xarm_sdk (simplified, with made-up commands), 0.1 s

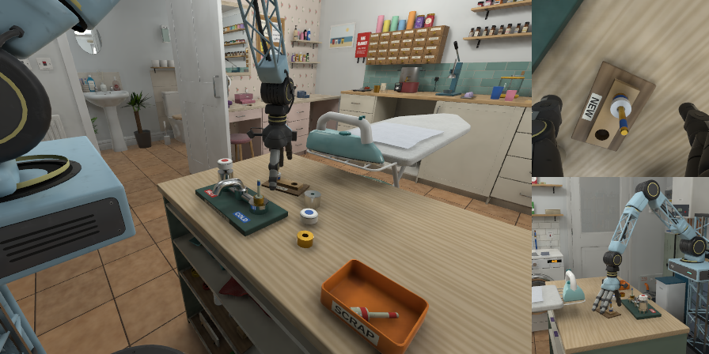R 685 138 51, 5 4 -100, 79 61 6, 152, tips 0 -89 177, 30 122 159, 0 89 178, -30 122 159. Camera 129 -455 386, 59 70 -40, 76 -65 -1
arm.set_servo_cartesian([684.5, 137.6, 50.7, 176.5, -0.1, 127.9])
arm.set_gripper_position(850)
arm.move_thumb(0.0, -89.0, 177.5)
arm.move_index(30.3, 122.5, 159.1)
arm.move_middle(0.0, 89.0, 178.2)
arm.move_ring(-30.3, 121.9, 159.1)

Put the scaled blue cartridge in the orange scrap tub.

arm.set_servo_cartesian([684.6, 137.7, 52.5, 176.5, -0.1, 127.9])
arm.move_thumb(0.0, -91.0, 175.5)
arm.move_index(30.3, 124.6, 156.8)
arm.move_middle(0.0, 88.0, 178.2)
arm.move_ring(-30.3, 125.0, 156.4)
